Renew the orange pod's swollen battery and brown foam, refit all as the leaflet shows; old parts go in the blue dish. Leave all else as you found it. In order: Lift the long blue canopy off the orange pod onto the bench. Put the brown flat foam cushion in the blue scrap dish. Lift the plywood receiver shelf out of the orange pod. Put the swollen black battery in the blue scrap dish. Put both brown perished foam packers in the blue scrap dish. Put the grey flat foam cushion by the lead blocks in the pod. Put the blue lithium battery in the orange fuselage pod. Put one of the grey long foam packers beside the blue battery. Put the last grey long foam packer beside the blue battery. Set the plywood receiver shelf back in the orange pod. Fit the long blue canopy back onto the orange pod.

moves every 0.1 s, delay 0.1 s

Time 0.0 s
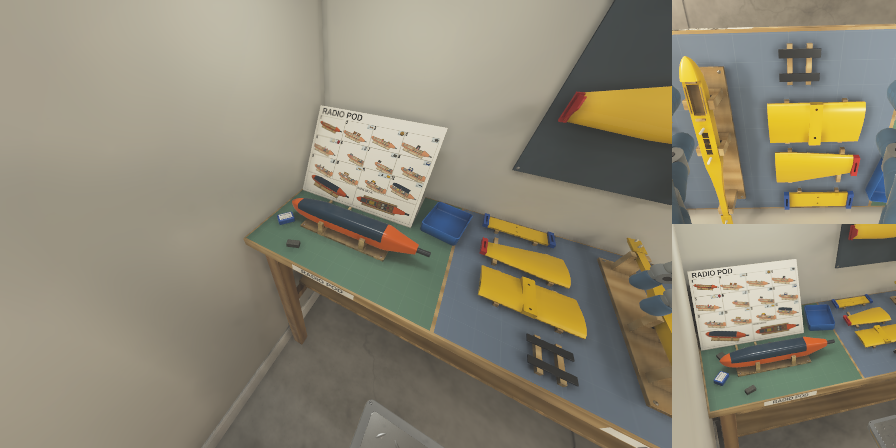C544 R599562272500600500413500550126t518426647i518574647m482574647r482426647e533472211 E530543

hold
B500503504
B500510516
B500520532
B500530548
B502538561
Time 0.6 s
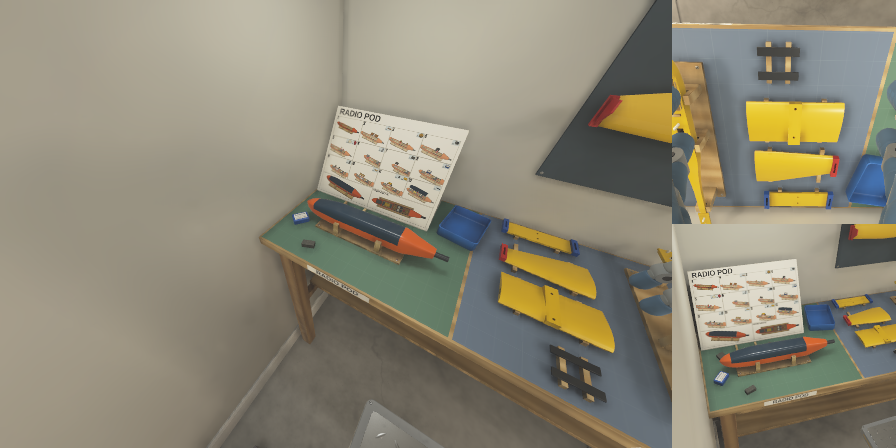C544 R599562273499600500413499550126t518426647i518574647m482574647r482426647e535472210 E530543

B504543571
B506546576
B508547576
B510545573
B511539566
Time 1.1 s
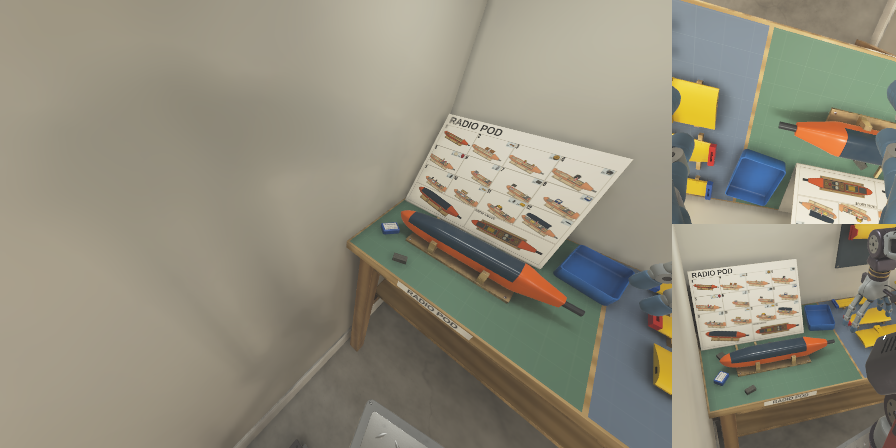C544 R599562273500600500413500550126t518426647i518574647m482574647r482426647e536472209 E530543

B511531555
B509522540
B506513524
hold
hold
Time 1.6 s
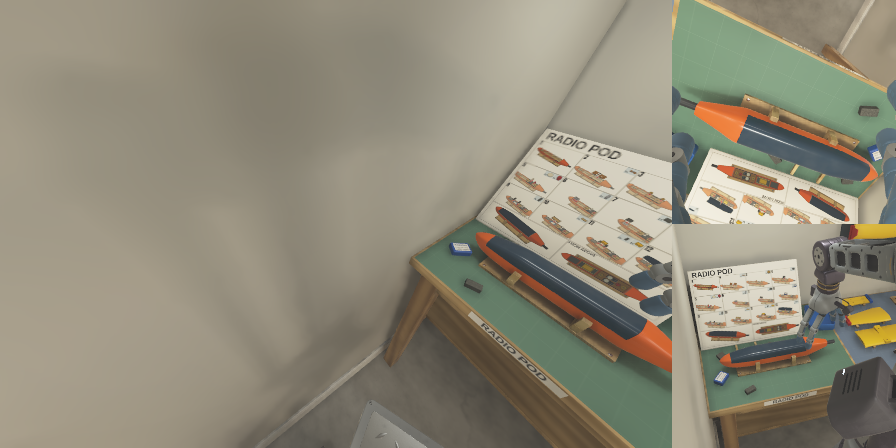C544 R599562272500600500413500550126t518426647i518574647m482574647r482426647e533472211 E530543

hold
hold
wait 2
E495500
E476498
E446495
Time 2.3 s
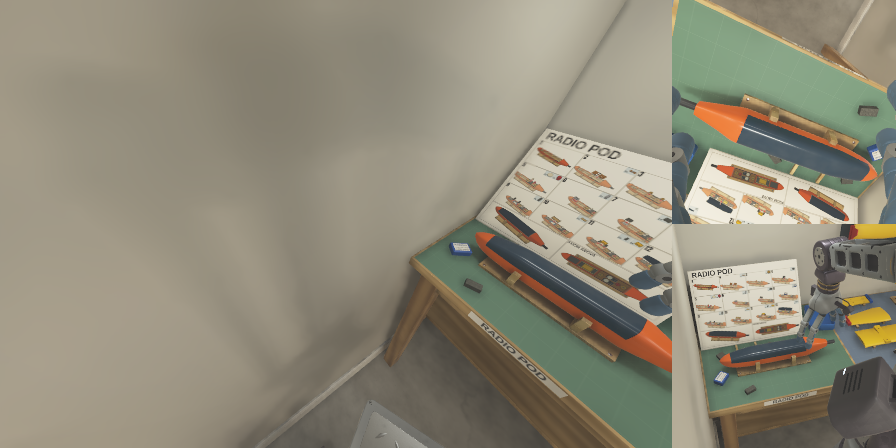C544 R599562273500600500413500550126t518426647i518574647m482574647r482426647e533472211 E530543

E410491
E379488
E358486
E351486
E358486
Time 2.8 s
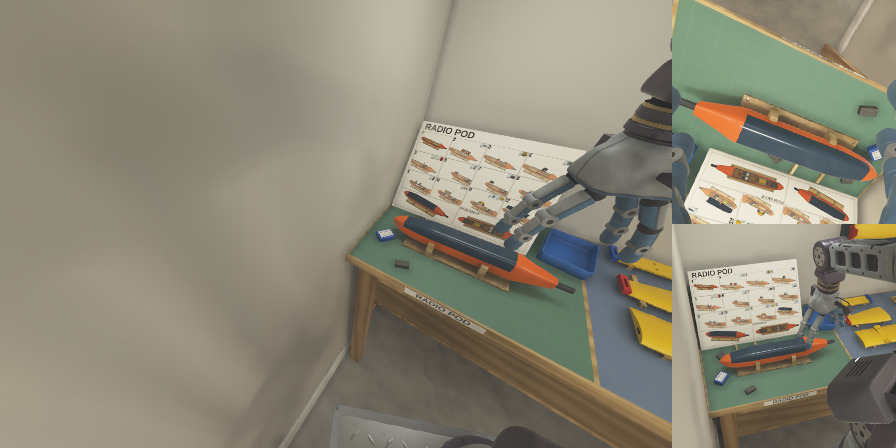C542 R570563313500600500400500509126t518426647i518574647m482574647r482426647e537473230 E505541

E379488
E412491
hold
hold
hold
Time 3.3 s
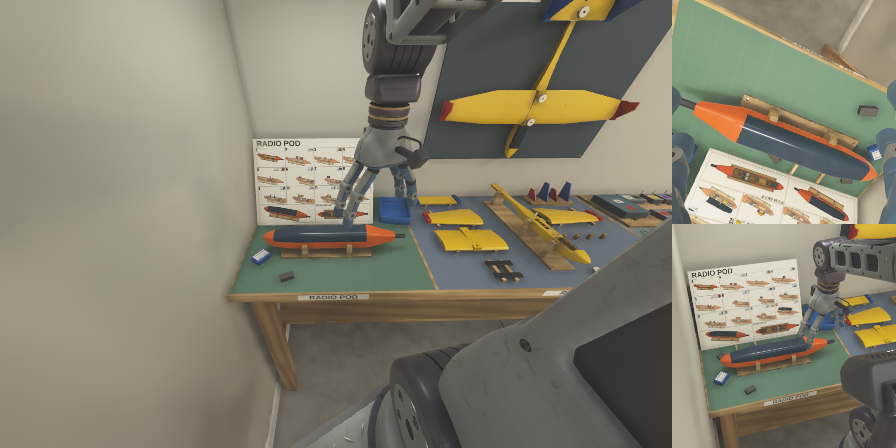C538 R511564341500600500412500452126t518426647i518574647m482574647r482426647e529474253 E471538

hold
hold
hold
hold
R496504505500507500500t500503500i500497500m500497500r500503500
R490509511500516500500t500506500i500494500m500494500r500506500
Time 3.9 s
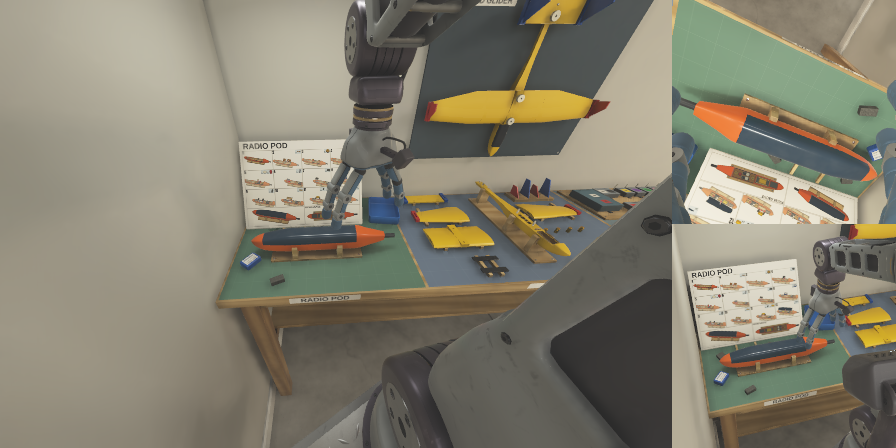C538 R507565342500600500412500452126t518427647i518573647m482573647r482427647e528474255 E470538

R483516519500527500500t500509500i500491500m500491500r500509500
R479521524500535500500t500510500i500491500m500491500r500509500
R476525529500540500500t500509500i500490500m500490500r500510500
R474525530501542500500t500507500i500490500m500490500r500510500
R474525531501543501500t500505500i500489500m500489500r500511500
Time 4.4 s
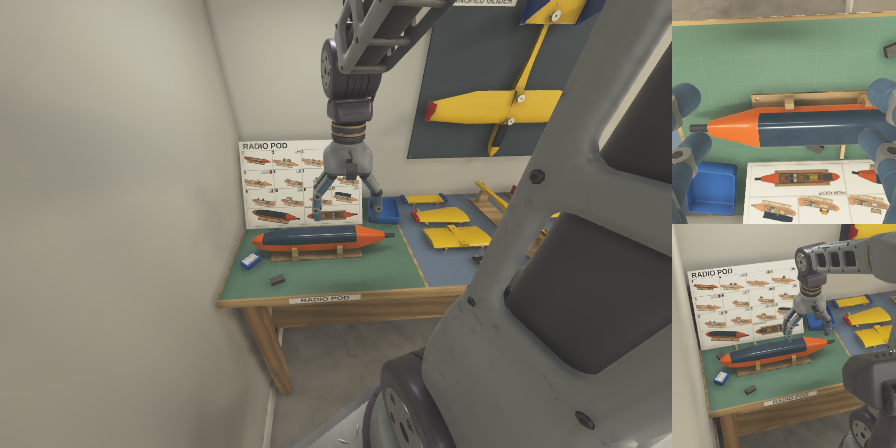C538 R499574353500600499400500502103t518441647i518559647m482559647r482441647e525474269 E470538

R474525530501543501500t500505500i500489500m500489500r500511500
R474526530500543501500t500506500i500490500m500490500r500510500
R474525530500543500500t500507500i500496500m500496500r500504500
R474525531501544500500t500508500i500497500m500497500r500503500
R474525530501544500500t500501500i500493499m500493499r500507499
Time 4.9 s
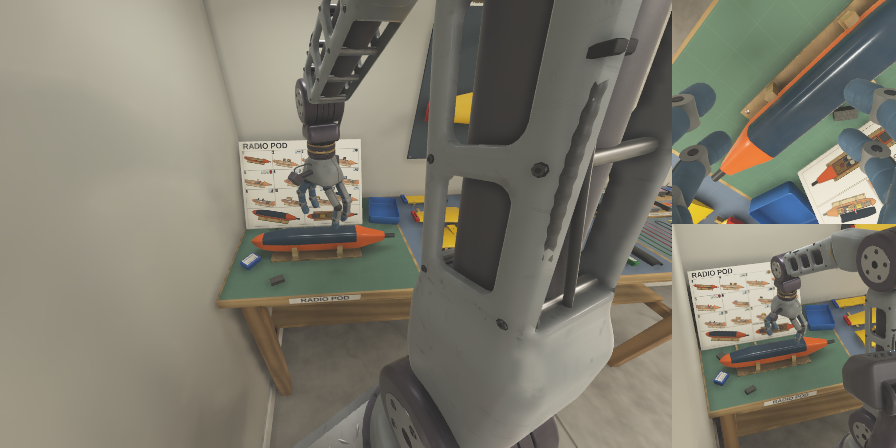C538 R486586369500600499428501570080t518450647i518546647m482546647r482454647e516477291 E470538

R475525529501542501500t500515499i500470495m500470495r500530495
R476524527500539501500t500500499i500501500m500501500r500499500
R481518522501532501500t500500499i500509501m500509501r500491501
R487513516501523500500t500498500i500512501m500512501r500488501
R494506507501512500500t500500501i500506500m500506500r500494500
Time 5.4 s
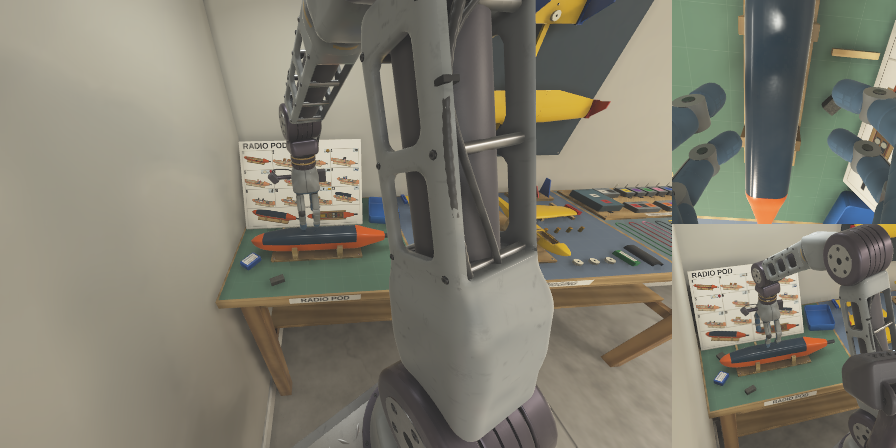C538 R474597382500600500486500599069t518455646i518541647m482541647r482459647e507484309 E470538

R497503503
Rt500499500i500502500m500502500r500498500
R500500500500500500500
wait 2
R503503492
R505508485
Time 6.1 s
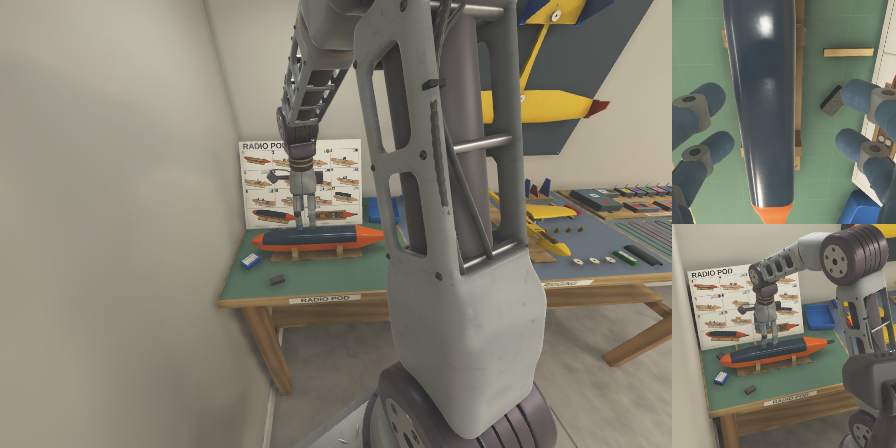C538 R473599383500600500493500600073t518456647i518544647m482544647r482456647e506485311 E470538

R504514486
R502520494
R501522499
R500523500
R500521500
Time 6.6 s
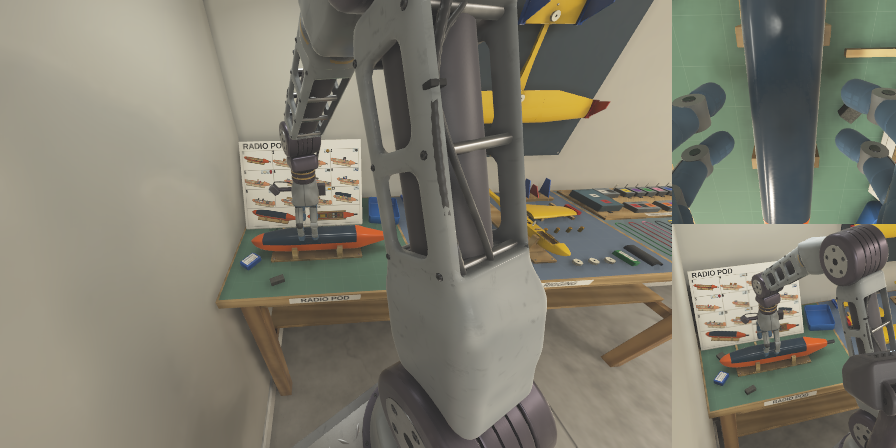C538 R475606379500600500493500600073t518456647i518544647m482544647r482456647e505485311 E470538

R500519500
R500512500
hold
hold
Rt500502500i500498500m500498500r500502500
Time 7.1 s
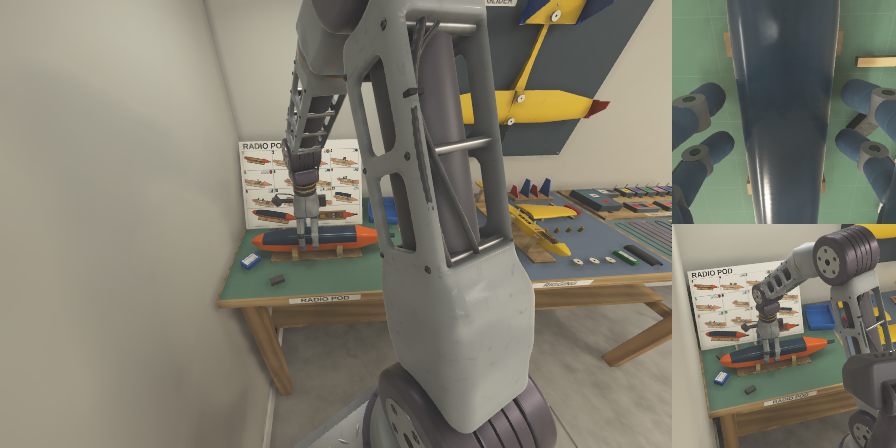C538 R475613379500600500493500600072t518456647i518544647m482544647r482456647e504488315 E470538

Rt500505500i500495500m500495500r500505500
Rt500508500i500492500m500492500r500508500
Rt500510500i500490500m500490500r500510500
Rt500511500i500489500m500489500r500511500
Rt500503500i500496500m500496500r500504500
Rt500508498i500486497m500487497r500512497
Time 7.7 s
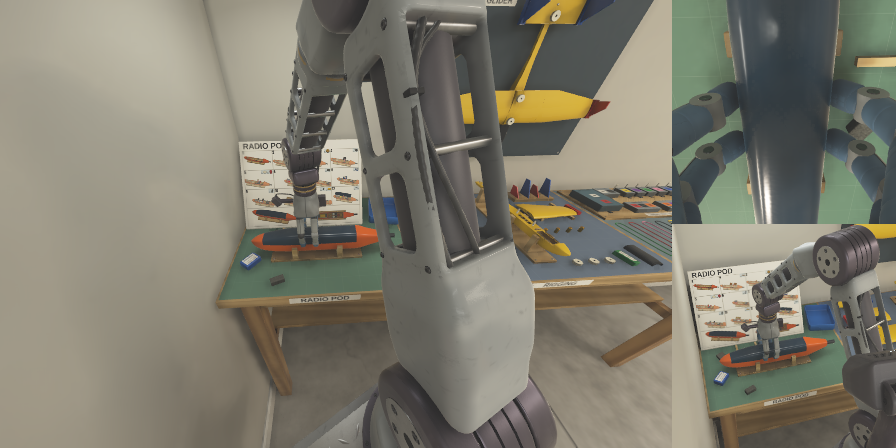C538 R475613379500600500493500600051t518467647i518534647m482534647r482467647e504488315 E470538

Rt500516495i500475493m500475493r500523493
Rt500520494i500469490m500469490r500529490
hold
Rm500471491
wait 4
R501499500
hold
hold
R500496500
R500494500
R501491500
R501488500
R500490500
R500489500
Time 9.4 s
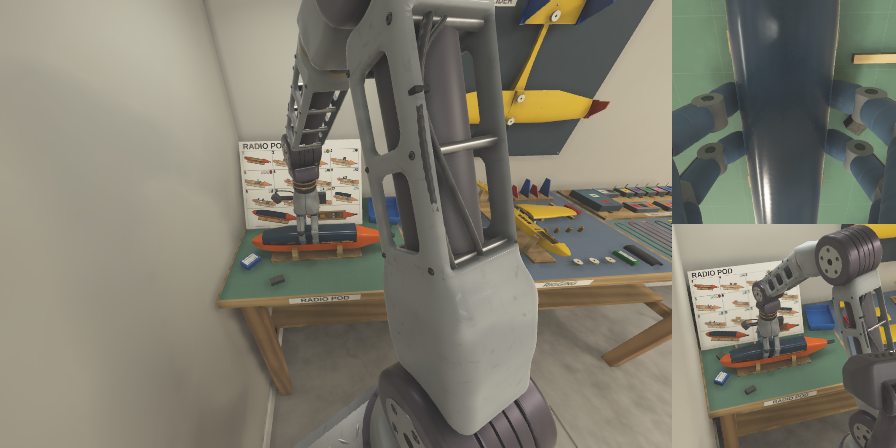C538 R475610379500600500493500600048t518468646i518533646m482533646r482468646e505486313 E470538

R500485500
R500484500
R500489500
R500496500
hold
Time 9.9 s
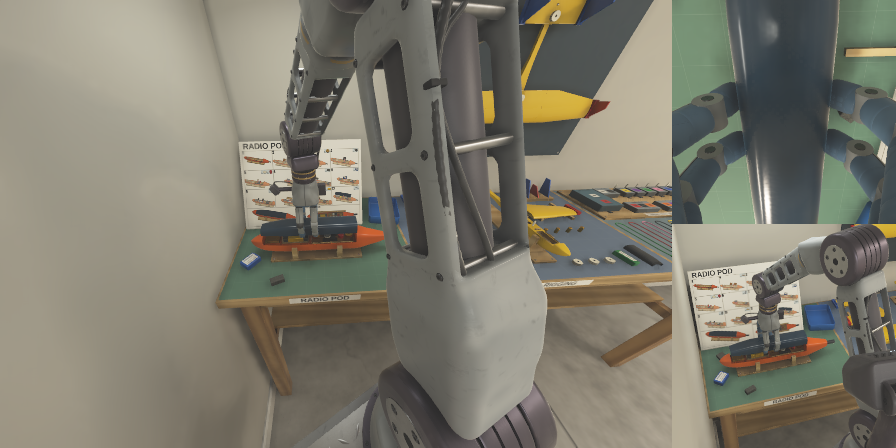C538 R475604379500600500493500600048t518468646i518533646m482533646r482468646e506485310 E470538

hold
R505491495
R511483487
R524480472
R535487460
R543495451
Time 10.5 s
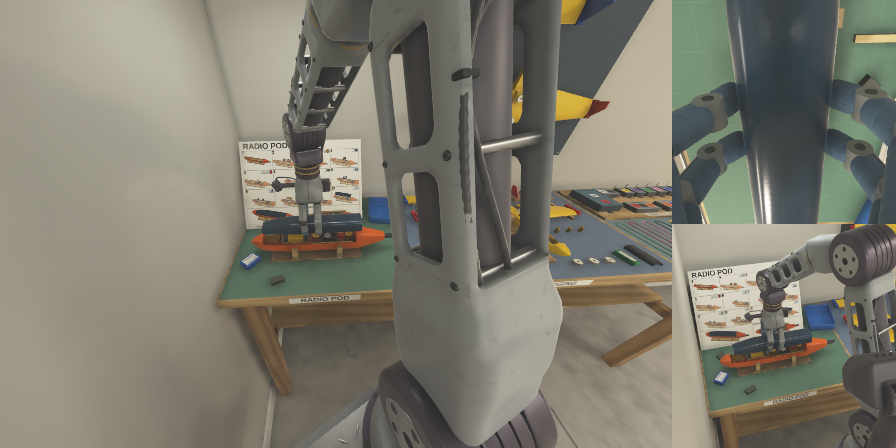C538 R481599371500600500493500600048t518468646i518533646m482533646r482468646e512479299 E470538

R543507451499501500500
R538524455
R531540464
R520553477
R511557488
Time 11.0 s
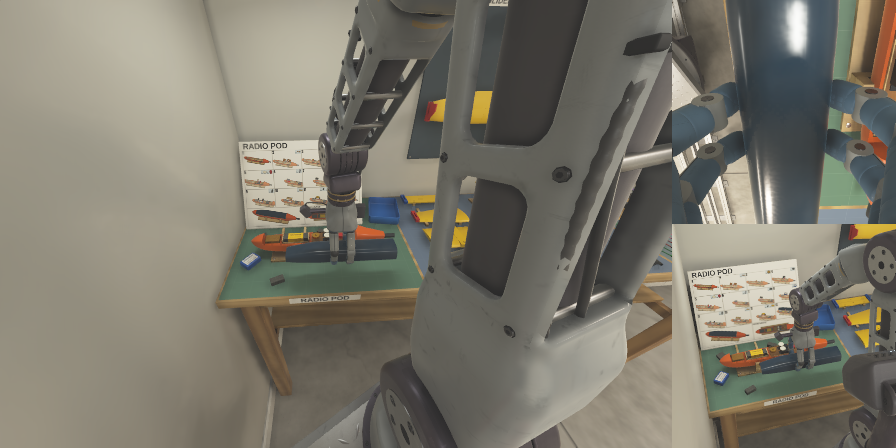C538 R498607351500600500494500600048t518468646i518533646m482533646r482468646e519476289 E470538

R503549495
R501534498
R500517500
hold
hold
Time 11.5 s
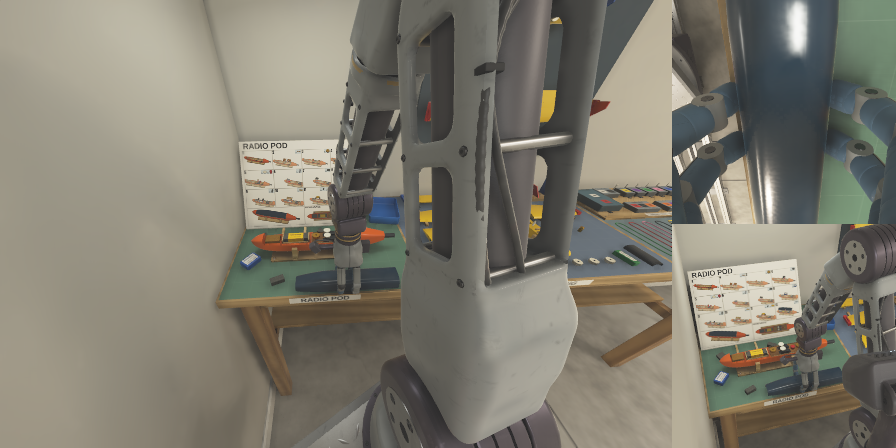C538 R501627347500600499494501600048t518468646i518533646m482533646r482468646e514481305 E470538

hold
Rt500515496i500477494m500478494r500521495
Rt500505499i500492499m500492499r500507499
Rt500499500i500501500m500500501r500499500
Rm500501500
hold
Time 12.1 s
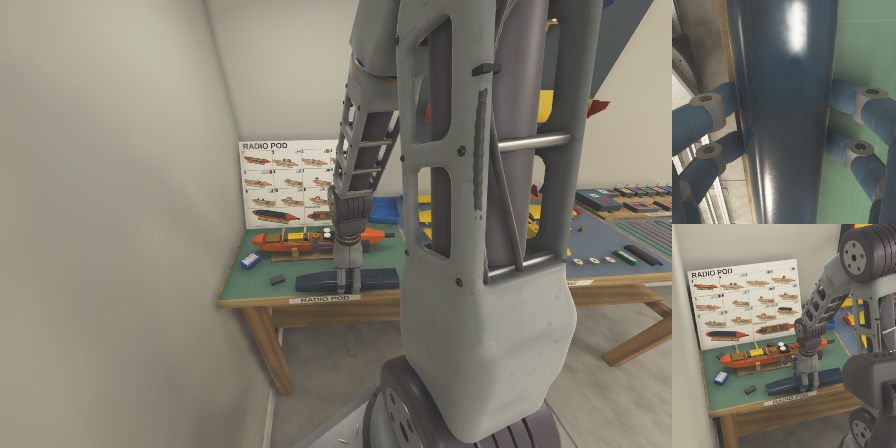C538 R501627347500600500494500600052t518467646i518534647m482534647r482466646e514481305 E470538

Rt500499500i500501500m500501500r500500499
Rt500497500i500502500m500502500r500498500
Rt500493500i500506500m500507500r500493500
Rt500492500i500507500m500507500r500492501
Rt500495500i500505500
hold
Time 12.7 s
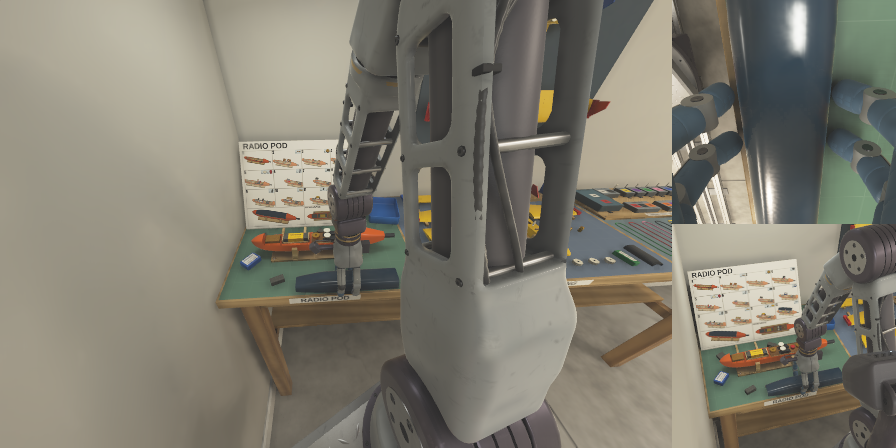C538 R501627347500600500494500600066t518459646i518541647m482541647r482459646e514481305 E470538

hold
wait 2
R500489500
R498477501
R490463505
R479459511t500502500i500498500m500498500r500502500
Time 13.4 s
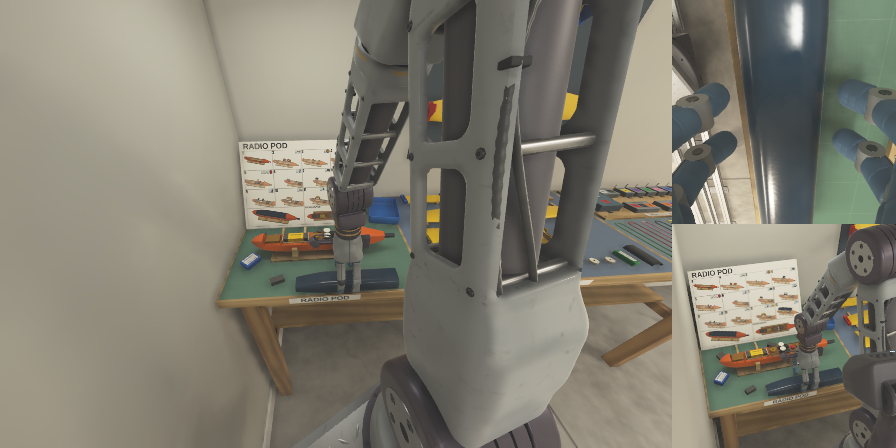C538 R500619348500600500494500600068t518458646i518542647m482542647r482458647e516479298 E470538

R464465519t500505500i500495500m500495500r500505500
R452477526t500509500i500491500m500492500r500508500
R445488529t500510500i500489500m500490500r500510500
R443492529i500493500m500493500
R443496530i500494499m500493499r500507499
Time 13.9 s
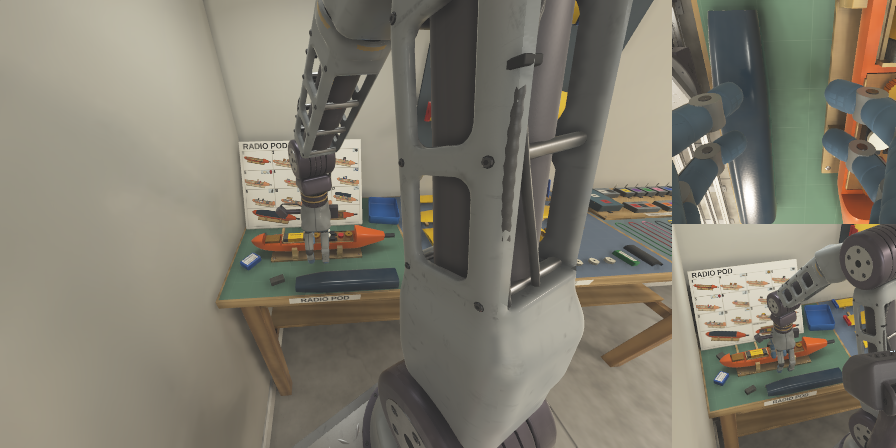C538 R480608359501600499494501600048t518468646i518532647m482533647r482467647e511479298 E470538

R443496530i500499500m500499500r500501500
R445497530t500503500i500497500m500497500r500503500
R448498528t500502500i500497500m500497500r500503500
R459501522t500506499i500491498m500491498r500509498
R471503515501500501500t500500501i500500501m500499500r500501500
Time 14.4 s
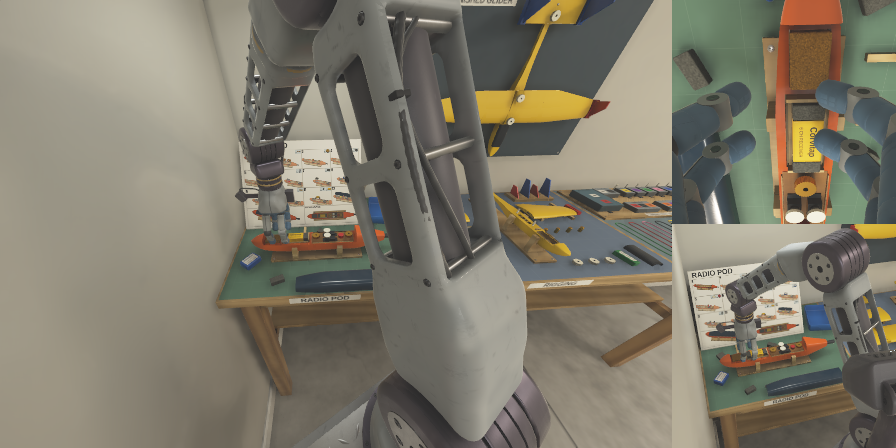C538 R451606375501600499494501600037t518473646i518526646m482526646r482474646e494489312 E470538

R485503508t500500501i500501501
hold
hold
hold
hold
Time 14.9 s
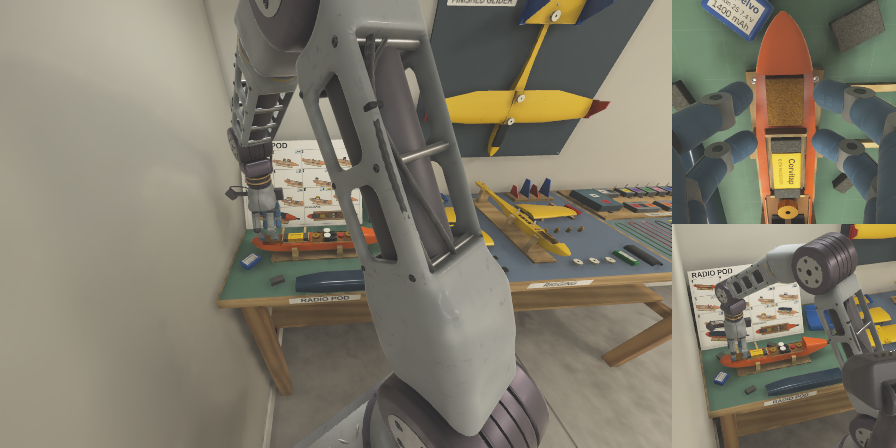C538 R447607377500600500494500600037t518473647i518527647m482527647r482473646e492491314 E470538

R501508500t500502500i500499500m500499500
R502515501t500505499i500494499m500494499r500506499
R502518501t500502500i500498500m500499500r500501500
R501514500m500499500r500502500
R500509500t500499500
hold
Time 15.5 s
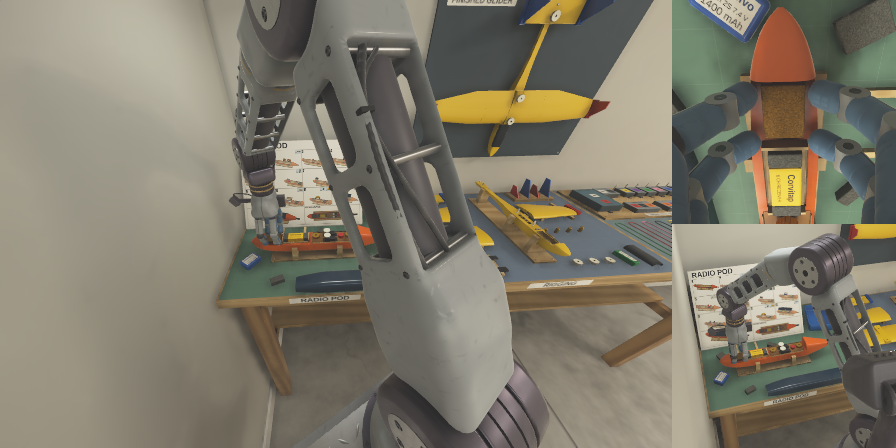C538 R448613377500600500494500600032t518476647i518524647m482525646r482475646e491492317 E470538

hold
Rt500504500i500496500m500498501r500503501
Rt500505500i500495500m500496501r500504501
Rt500505500i500498500m500496500
R500502499t500501500i500500499m500494500r500505500
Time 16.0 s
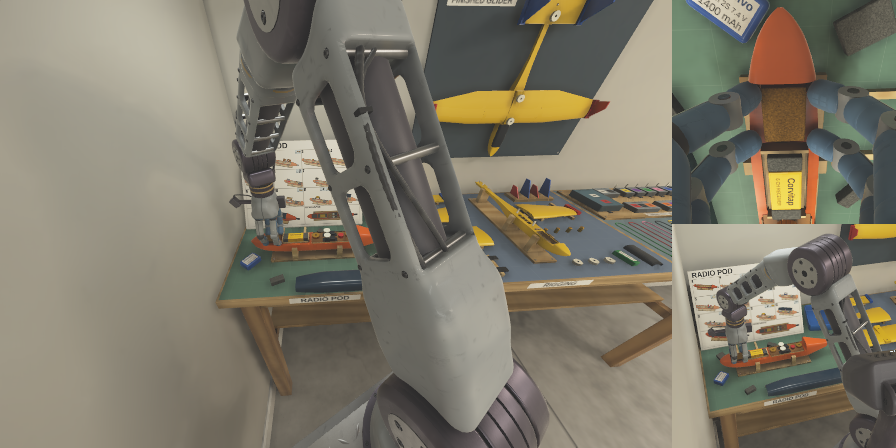C538 R448613377500600500494500600028t518479647i518523647m482523647r482476647e490493317 E470538

Rm500494500r500506500
R500501500m500499500
Rt500504499i500496500m500496499r500504499
R500502500t500507498i500491498m500491497r500508497
Rr500508497
Rm500491497r500508497
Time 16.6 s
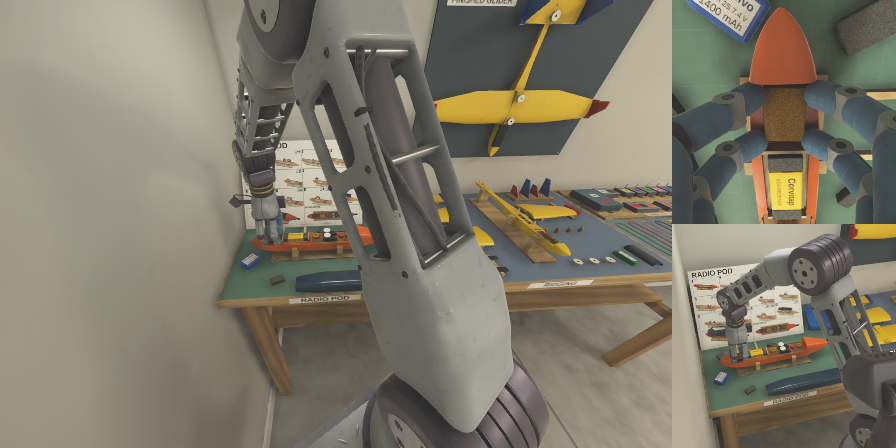C538 R448613377500600500494500600023t518482646i518520646m482519647r482480646e490493317 E470538

hold
hold
R501491500r500506498
R505482502
R520474507500498499500
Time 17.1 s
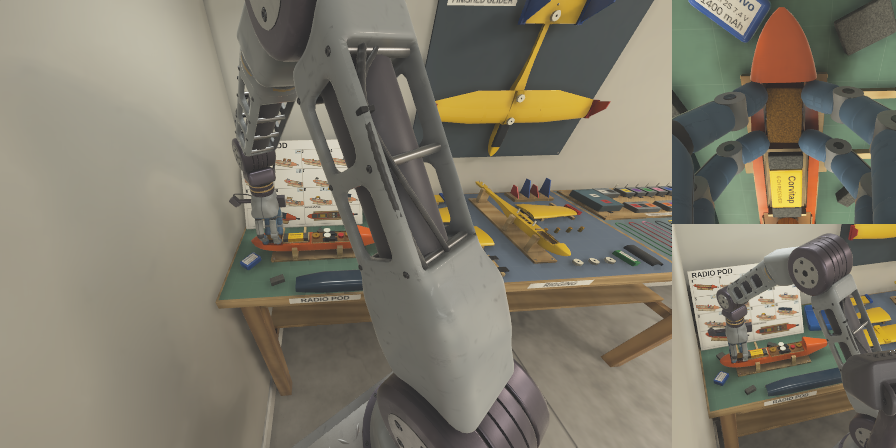C538 R448610377500600500494500600020t518483646i518519646m482517646r482482646e492491316 E470538

R537474513500496497500
R553479519500494496500i500496499m500495499
R561487522501493495500
R565495523501492495500
R566498523501492495500m500495498r500504499
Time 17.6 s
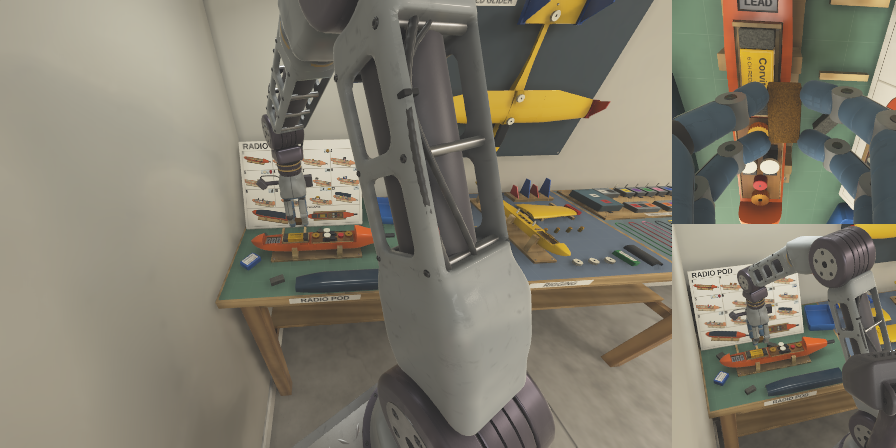C538 R470602385505600501485500599019t518483646i518518646m482517646r482482645e501488314 E470538

R566500524501492495500
R566500523501492495500
R565501523501492495500
R565501524501493495500
R564503527502493495500m500496499
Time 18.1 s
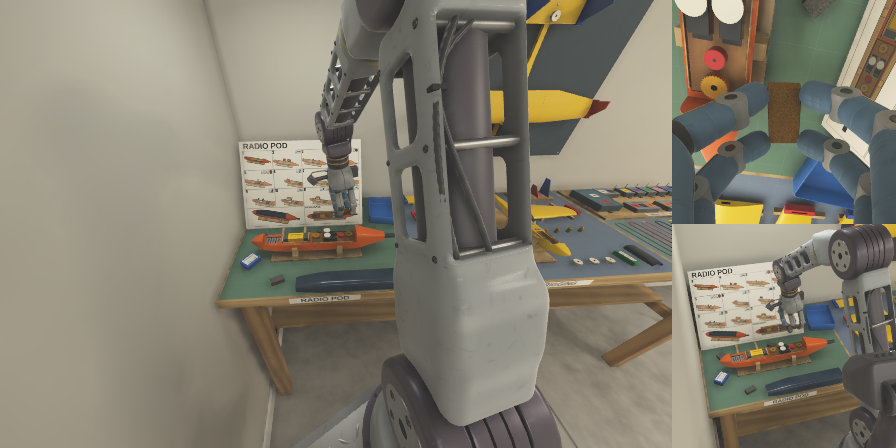C538 R504602396512599503471500596018t518484646i518518646m482516646r482482646e513487318 E470538

R562507531502494495500
R557512536502494496500
R552516542501495496500
R545520546501496497500
R538524548
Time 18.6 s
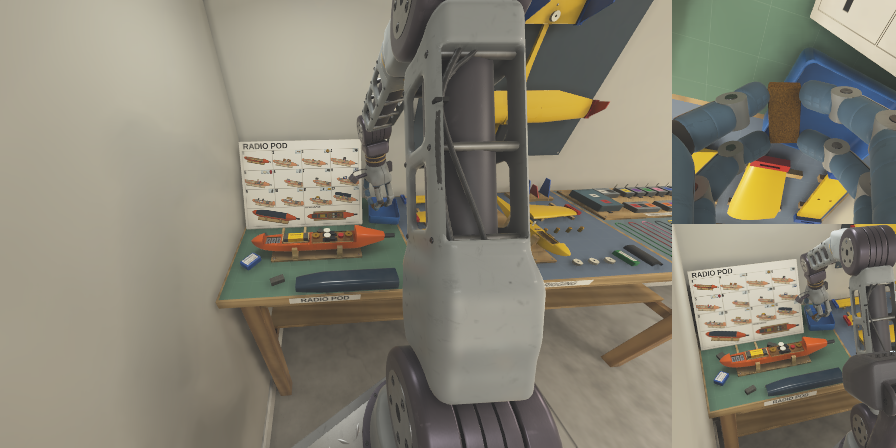C538 R533607414518598507461501592018t518484646i518518646m482517646r482483646e523493329 E470538

R527521541501499499500
R516517531
R507509517t500503499i500496499m500495498r500504499
Rm500496499r500504499
Rt500496502i500504502m500504502r500496502
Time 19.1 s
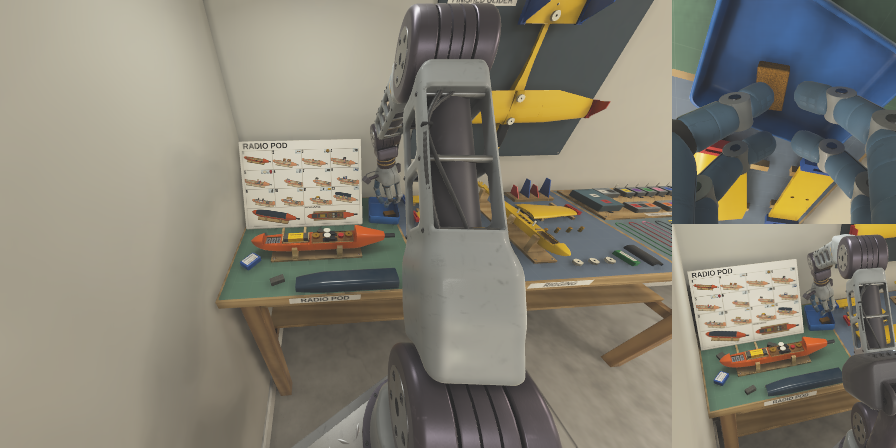C538 R544615429519598507460501592011t518487645i518514645m482511644r482487644e528506343 E470538

Rt500496502i500503502r500496502
hold
R499498498
R497491492
R492483483500499500500
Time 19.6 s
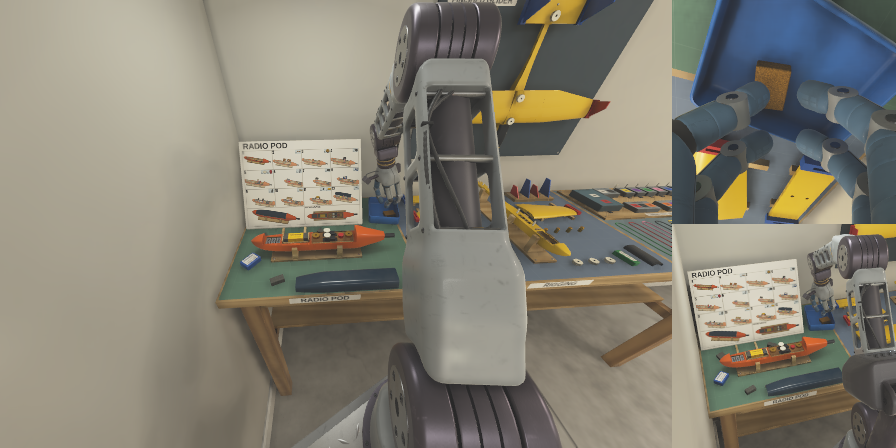C538 R543614428519598508460500592017t518484646i518516646m482516646r482484646e528505342 E470538

R483477468500497500500
R473477457499495501500
R464478453499490502500
R457482455498485502500t500497500i500503500m500503500r500497500
R451486458498481503500t500494500i500506500m500507500r500493500
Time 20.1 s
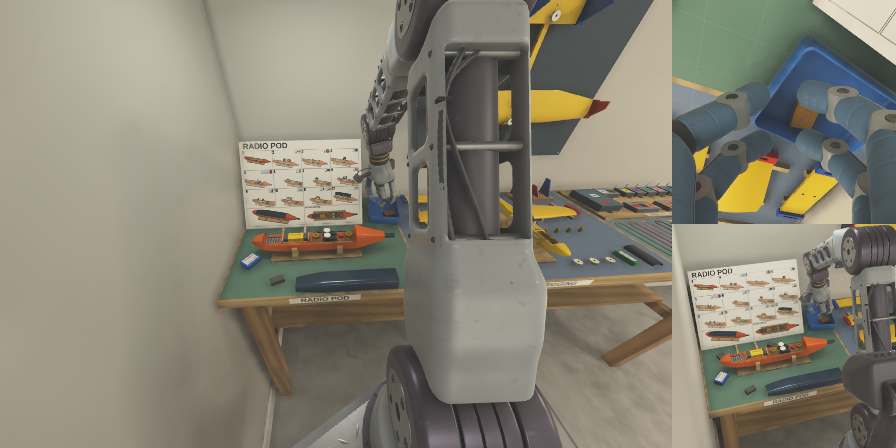C538 R531604411517598509451500587017t518484646i518516646m482516646r482484646e524493328 E470538

R447490462497477503500t500491500i500509500m500509500r500491500
R444494467496474504500t500490500i500511500m500511500r500489500
R441497471495471504500t500489500i500511500m500511500r500489500
R440499474495470503500t500489500i500512500m500512500r500488500
R439500475495469503500t500489500i500512500m500512500r500488500
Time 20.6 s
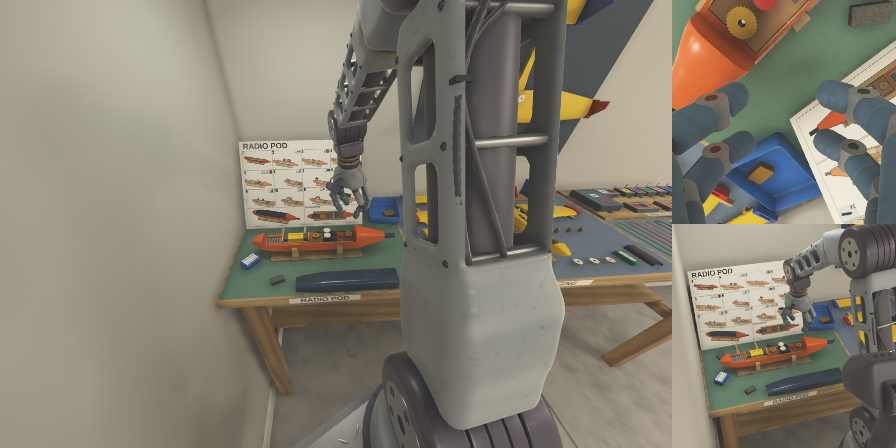C538 R503600394507599509419501558045t518469647i518530647m482530647r482470646e516484313 E470538

R439501475495469503500t500489500i500512500m500512500r500488500
R439502476495469503500t500489500i500511500m500512500r500489500
R441504476495470502500t500491500i500510500m500510500r500490500
R447509479495473501500i500506500r500494500
R462515484496480500500
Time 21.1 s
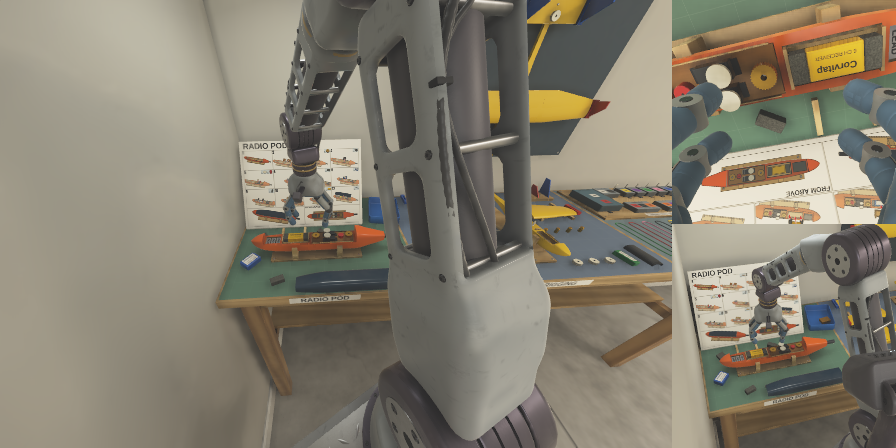C538 R473601382501600503400500509078t518453647i518547647m482547647r482453646e507484310 E470538

R477518491497488500500
R491511496
hold
hold
R500500501
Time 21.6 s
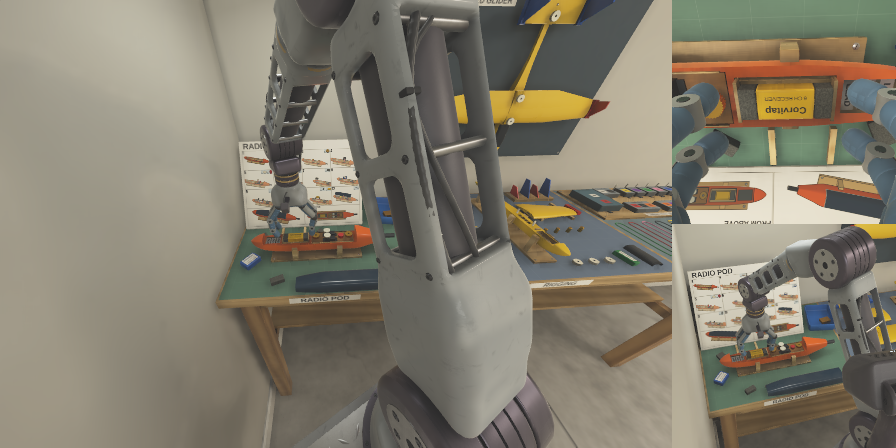C538 R465606378501600500400501494081t518451647i518548647m482549647r482452646e500487312 E470538

hold
hold
hold
R500500501
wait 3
R499509499
R499518499500500501500
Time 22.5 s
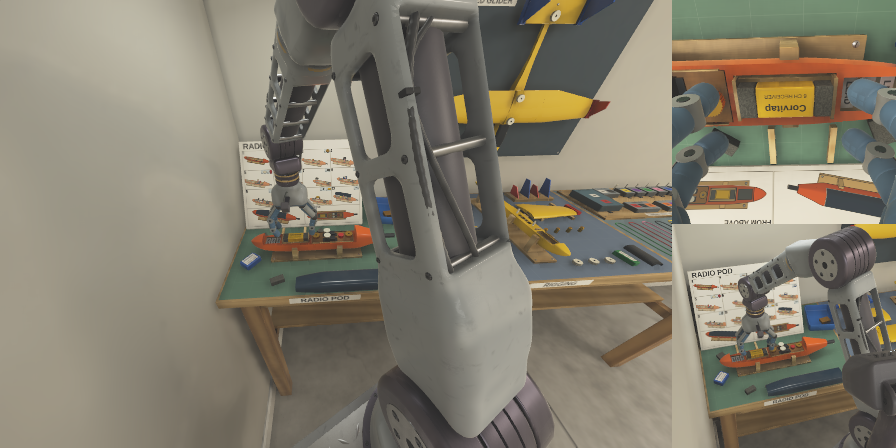C538 R464607378500600500400500494081t518451647i518548647m482549647r482452646e500487313 E470538

R499520499
R500515500
R500508500
hold
Rt500503500i500498500m500498500r500502500
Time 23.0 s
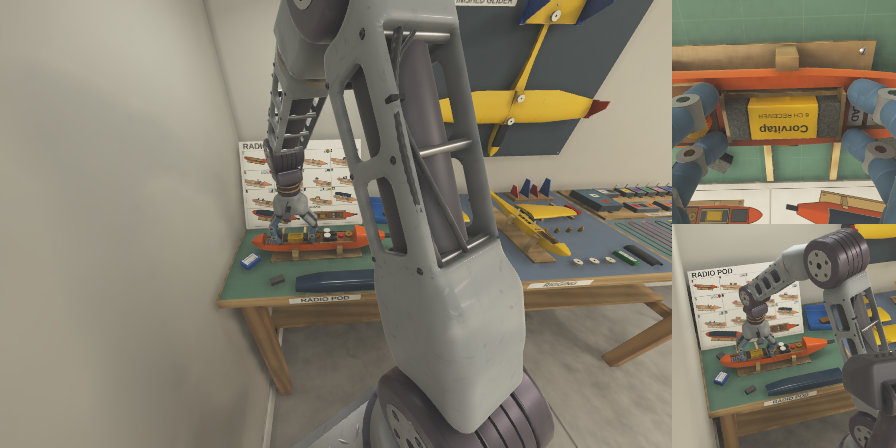C538 R464613378499600500400499494080t518452647i518548647m482549647r482452646e499489316 E470538

Rt500506500i500495500m500495500r500505500
hold
Rt500499500i500499500m500499500r500501500
Rt500503500i500494500m500494500r500506500
Rt500507500i500488500m500488500r500512500
Rt500509500i500486500m500487500r500513500
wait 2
R500496500i500488499
R500490501
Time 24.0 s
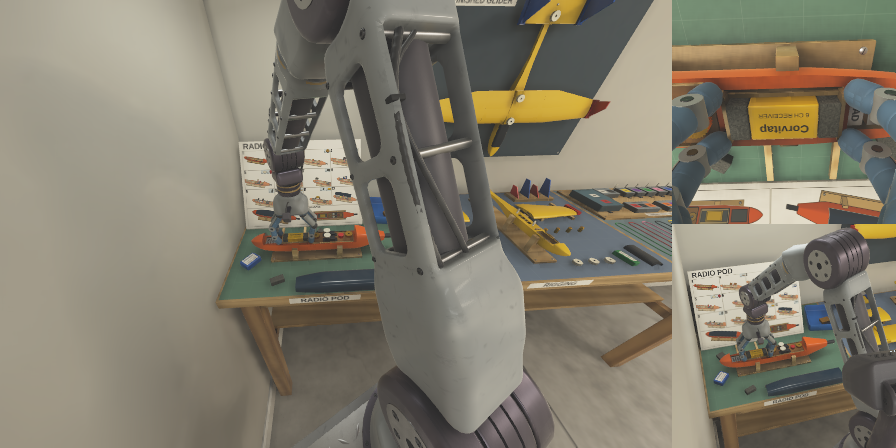C538 R464613378499600500400499494076t518454647i518546647m482546647r482454646e499489316 E470538

R498485509
R494486520
R490501537
R487518547
R487532546
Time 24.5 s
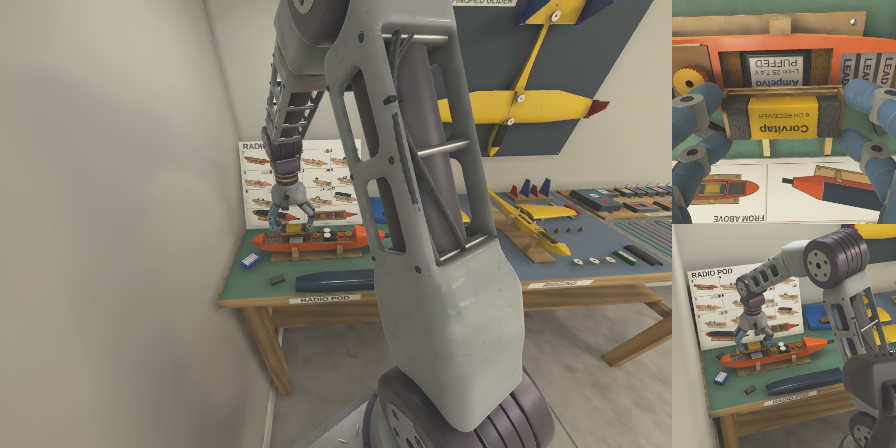C538 R462609386499600500400499494076t518454647i518546647m482546647r482454647e498491319 E470538

R490534535
R494530521
R498521508
R500510501501500500500
hold
